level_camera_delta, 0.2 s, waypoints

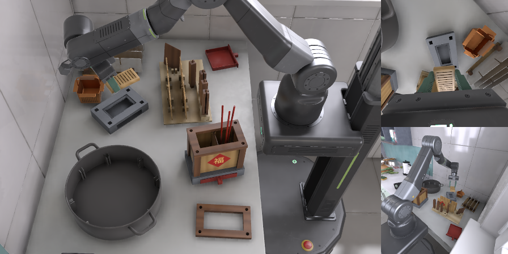R -229 937 887, 22 96 16, -58 0 82, 51. Camera 1893, 1 79 61, 100 -1 0

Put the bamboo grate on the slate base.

R486547488499488500490
